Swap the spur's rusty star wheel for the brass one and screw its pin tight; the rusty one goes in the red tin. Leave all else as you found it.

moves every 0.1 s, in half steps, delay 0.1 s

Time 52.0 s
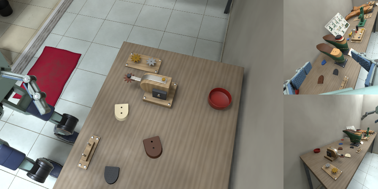C561 R426596283548548427413524458138e315521326

hold
B501502500
B503508500
B506515500
B508522500
B510528500
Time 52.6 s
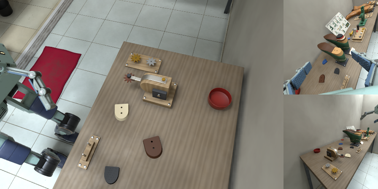C561 R429596286548548427413524458138e317521329

B511531500
B512532500
B511530500
B510528500
B508523500
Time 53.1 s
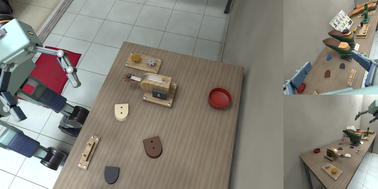C561 R441596300548548427413524458138e329521342

B506516500
B504509500
hold
hold
hold
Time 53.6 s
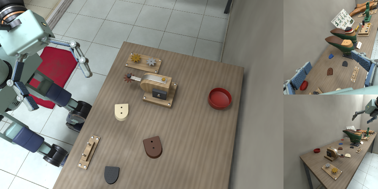C561 R446596305548548427412524458138e335521348

hold
hold
R526514508498490500460
R554530518496478502460
R578548529496466504460
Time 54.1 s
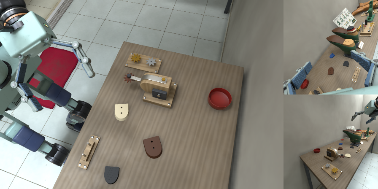C561 R449598306552547429415523453133e336520348

R588560539496456504460
R592566547500450508460
R594568553502448512460
R592566551496448518462
R590570549488446524500
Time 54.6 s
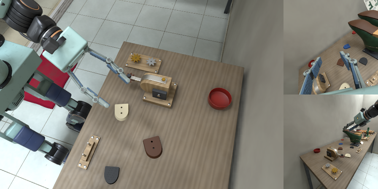C561 R471613316572551452437517424072e356519351

R588572551482444528500
R580570555480440532500
R556556562484438540500
R526536564490440548500
R496510568500448548500e518506508
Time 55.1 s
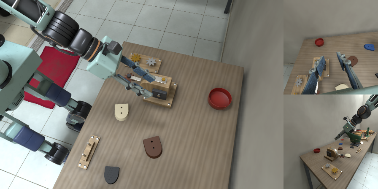C561 R493633332568572486489491401048e379524353

R472492566506460548500e506502504
R450482562508474552500e506502508
R442476564506482556500
R440476564498486556500
R444478560492486552500
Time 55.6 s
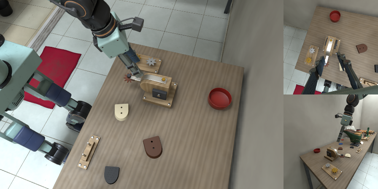C561 R483630350528596505522499402048e383526356

R458480548490490540500
R472486532492494528500
R484494516496496514500
hold
hold
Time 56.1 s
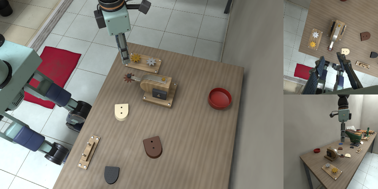C561 R474626359500600499529499404048e390529361

hold
hold
R500508500e502510500
R500524500e502526500
R500540500e502538500
R500550500e504544500
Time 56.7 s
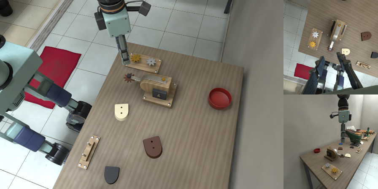C561 R474628359500600500529500404048e390531361

R500550500e504544500
R500544500e502542500
R500538500e500540500
R500538500e500540500
R500538500e500540500
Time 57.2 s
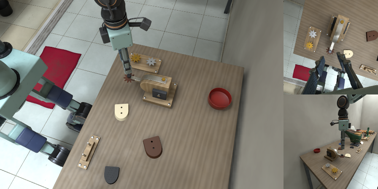C561 R474641359500600500529500404048e390543362

R500530500e500540500
R500514500e498526500
hold
R500500500
hold
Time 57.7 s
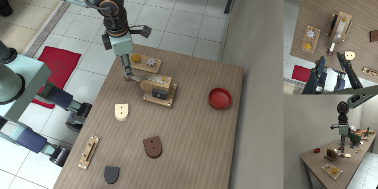C561 R474647359501600500529500404048e390551362

hold
R500522502500516502482
R500542504502528504500
R502544504502524502500
R502532500500516500500
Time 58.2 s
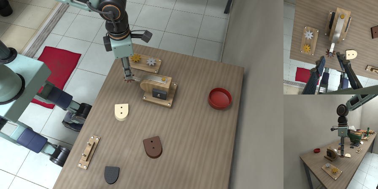C561 R474652359499600500518500402042e392552363

R500524502
R500522502
R500512500
hold
hold
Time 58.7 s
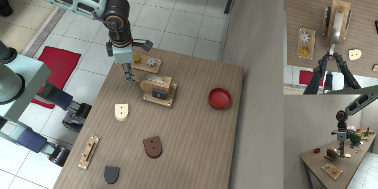C561 R474658359499600500511500401030e395554364

R500500500500500500470
hold
hold
hold
hold
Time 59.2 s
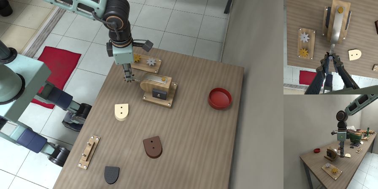C561 R474658359499600500511501401015e395554363

hold
hold
hold
R500498500500452500500
R500498500500404500500
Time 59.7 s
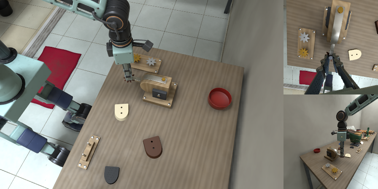C561 R474658359499600500511500401015e395554363

R500498500500388500500
R500498502500388500500
R500498502500388500500
R500498502500386500500
R500498502500388500500
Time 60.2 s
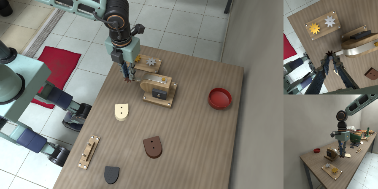C561 R474658359499600499594501466015e395553359

R500498502500388502500
R500498502502386502500
R500498502502386502500
R500498502500388500500
R500498502500388500500
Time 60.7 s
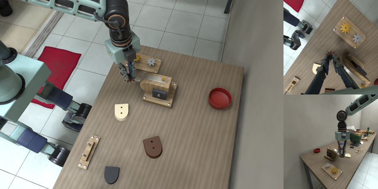C561 R475658359499600499575501566015e395553353

R500498500500388502500
R500498500500388502500
R498498500500388502500
R498498500500388500500
R498498500500388502500
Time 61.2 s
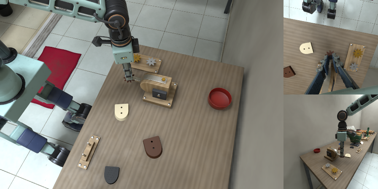C561 R475658359500600499477501597015e395553348

R500498500500388502500
R500498500500388500500
R500498500500388500500
R500498500500386500500
R500498500500388500500
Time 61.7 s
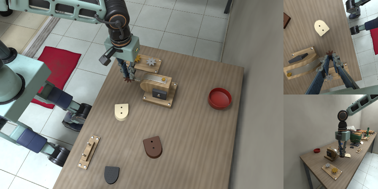C561 R474658359500600500404500527015e396554342

R500498500500388500500
R500498500500388502500e506510466
R500498500500386502500
R500498500502386500500
R500498500502388500500
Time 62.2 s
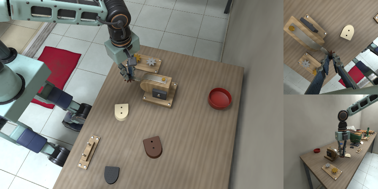C561 R474658359499600500431500428015e397556334

R502498500500388500500
R502498500500390500500
R502498500500396500500
R502498500500434500500
hold
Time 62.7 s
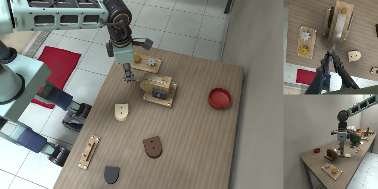C561 R474658359499600500524500403015e399560326

hold
hold
R502498500500500500511
hold
R502498500500502500500
hold
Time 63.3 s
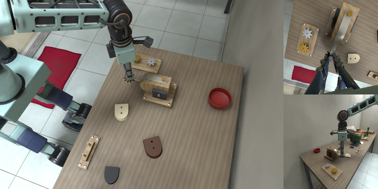C561 R475658359499600500528500404021e399560325

R498502500
hold
R498500500500526500500
R500500500500572500500
R500498502500602500500
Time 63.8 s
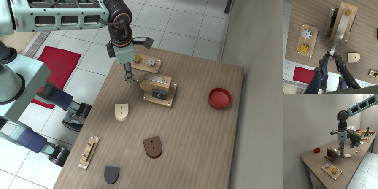C561 R474658359499600500525500403026e399560326

R500498502500610500500
R500500500500612500500
R500500500500612500500
R500500500500612500500
R500500500500612500500
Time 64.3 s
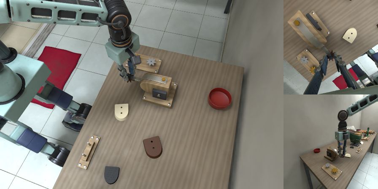C561 R474658359499600501426500433026e397556334

R500500500498612500500
R500500500498614500500
R500500500500612500500
R500500500500612500500
R500500500500614500500
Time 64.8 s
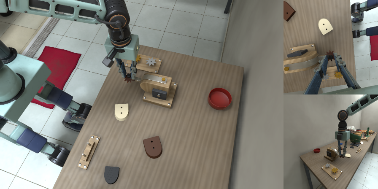C561 R474658359500600500405500533026e395554342

R500500500500612500500
R500498500500612500500
R500500500498612500500
R500500500498610500500
R500500500500612500500
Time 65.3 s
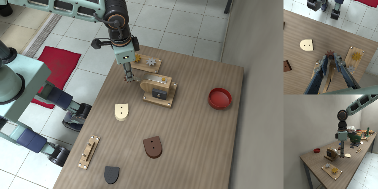C561 R474658359500600500474500596026e395553348

R500500500500614500500
R500500500500614500500
R500500500500612500500
R500500500500612500500
R500500500500612500500
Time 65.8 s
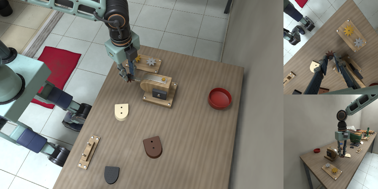C561 R474658359499600499579501561026e395553353

R500500500500612500500
R500500500498612500500
R500500500498612500500
R500500500500612500500
R500500500500612500500
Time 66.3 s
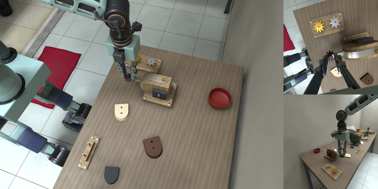C561 R475658359498600500592501460026e395553359

R500500500500612500500
R500500500498612500500
R500500500498588500500
R500500500500542500500
R498500500500508500474
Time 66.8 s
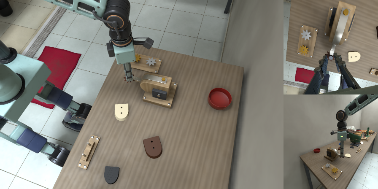C561 R475658359498600500521501402026e395554364

hold
R500500500
hold
hold
hold
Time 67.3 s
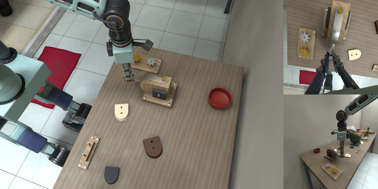C561 R474658359498600500512501401015e395554364

R500500502500476500500
R500500502500430500500
R500500500502398500500
R500500500502388500500
R500500502500386500500
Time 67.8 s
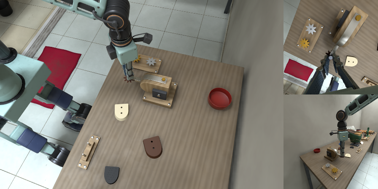C561 R474658359498600500545501411014e395553362

R500500502500388500500
R500500502502388500500
R500500502502388500500
R500500502502386502500
R500500502500388502500
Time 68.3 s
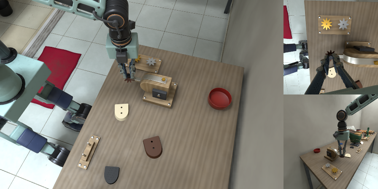C561 R474658359499600499600501508014e394553357

R500500502500386500500
R500500502502386500500
R500500500502388502500
R500500500500388502500
R500500500500390500500
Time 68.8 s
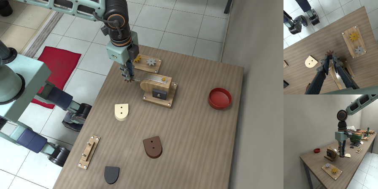C561 R475658359500600499540501592014e395553351

R500500500500388500500
R500500500500388500500
R500500500500386500500e502504470
R500500500500386500500
R500500500500388502500
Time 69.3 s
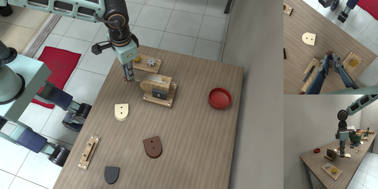C561 R475658359500600500448500586014e395553345

R500500500500390500500
R500500500502388500500
R500500500500386500500
R500500500500386500500
R500500500500386500500
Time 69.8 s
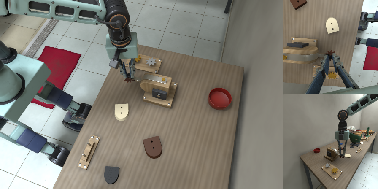C561 R474658359500600500401500485014e396555338

R500500500500388500500
R500500500500388500500
R500500500500388502500
R500500500500388502500
R500500500502388500500
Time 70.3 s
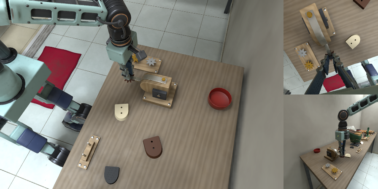C561 R474657359499600500467500406014e398558331

R500500500502414500500
R500500500500460500500
R500500500500490500500
hold
hold
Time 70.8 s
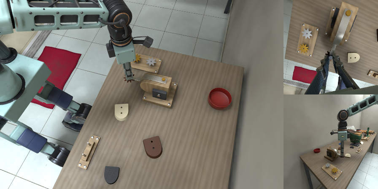C561 R474657359499600500527500404014e399560326

R500500500500500500512
hold
hold
hold
R500500500500526500500
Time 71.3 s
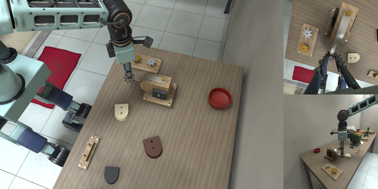C561 R474657359499600500527500404027e399560326

R500500500500572500500
R500500502500602500500
R500500502500610500500
R500500500500612500500
R500500500500612500500
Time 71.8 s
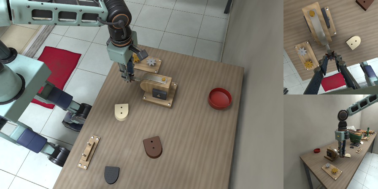C561 R474658359499600501461500408027e398557331

R500498500500612500500
R500500500498614500500
R500500500498610500500
R500500500500612500500
R500500500500612500500
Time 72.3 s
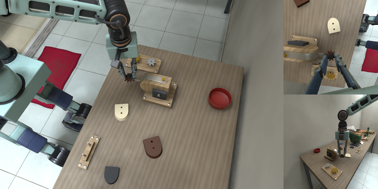C561 R474658359500600500400500501027e396554339

R500500500500612500500
R500500500500610500500
R500500500500612500500
R500500500500612500500
R500500500500612500500
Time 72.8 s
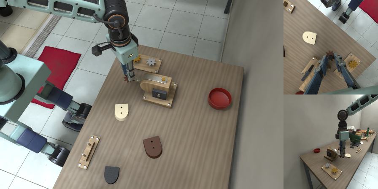C561 R474658359500600500453500588027e395553346

R500500500500612500500
R500500500500612500500
R500500500500610502500
R500500500500612502500
R500500500498612500500
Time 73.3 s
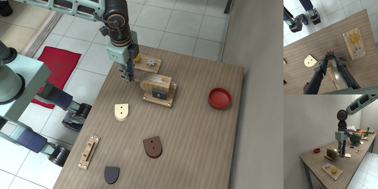C561 R474657359499600500545500589027e395553351

R500500500498612500500
R500500500500614500500
R500500500500612500500
R500500500500612500500
R500500500500612500500
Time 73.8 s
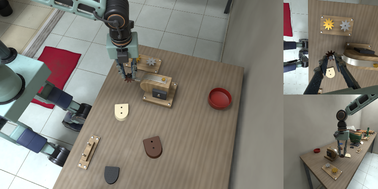C561 R474657359498600500600502492027e395553357

R500500500498610500500
R500500500498610500500
R500500500500612500500
R500500500500612500500
R500500500500586500500
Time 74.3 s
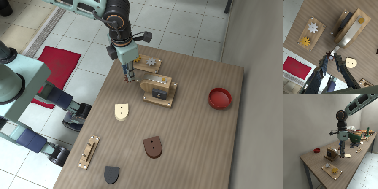C561 R474657359498600501541501409027e395553362

R500500500500540500500
R500500500500510500474
hold
hold
hold
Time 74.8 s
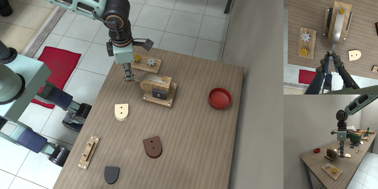C561 R475658359499600501514501401016e395554364

hold
hold
R500500500500476500500
R500500500500430500500
R500500500500398500500
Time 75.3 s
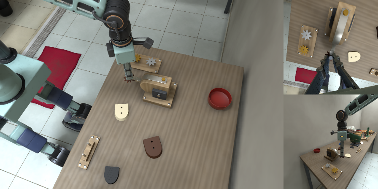C561 R475658359498600501529501404015e395554363

R500500500500390500500
R500500500500388500500
R500500500500390500500
R500500500500388500500
R500500500502388500500
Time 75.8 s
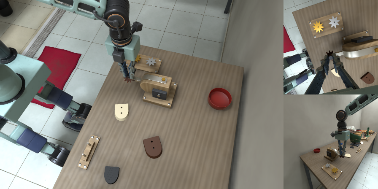C561 R474658359498600499597501478015e395553359

R500500500502388500500
R500500500500390500500
R500500500500390500500
R500500500500388500500
R500500500500388500500
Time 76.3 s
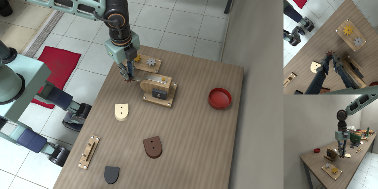C561 R474657359499600499567501574015e395553353

R500500500500388500500
R500500500502388500500
R500500500502388500500
R500500500500388500500e504504472
R500500500500388500500
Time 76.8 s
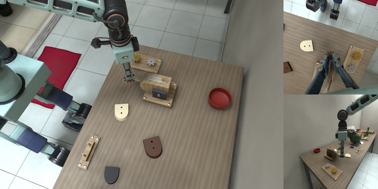C561 R474657359500600500467500594015e394553348

R500500500500388500500
R500500500500390500500
R500500502500388502500
R500500502500388500500
R500500502500388500500
